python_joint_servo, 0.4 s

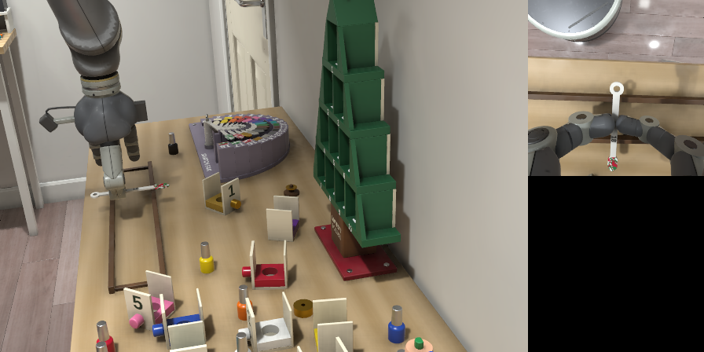R joints -8 40 -12 123 23 22 -91, 498 -12 40, 2 3 -100, 53 85 3, 1, tips 0 -14 158, 30 120 161, 0 10 160, -30 121 160. Torso joints 816. Camera -6 -944 513, 61 68 -41, 72 -69 -6
arm.servo_j([-0.141, 0.693, -0.206, 2.146, 0.399, 0.388, -1.597])
arm.gripper.move(0.001)
arm.move_thumb(0.000, -0.014, 0.158)
arm.move_index(0.030, 0.120, 0.161)
arm.move_middle(0.000, 0.010, 0.160)
arm.move_ring(-0.030, 0.121, 0.160)
torso.move(0.816)

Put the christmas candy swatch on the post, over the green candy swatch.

arm.servo_j([-0.146, 0.690, -0.210, 2.147, 0.395, 0.392, -1.595])
arm.gripper.move(0.000)
arm.move_thumb(0.000, -0.013, 0.157)
arm.move_middle(0.000, 0.008, 0.160)
arm.move_ring(-0.030, 0.120, 0.160)
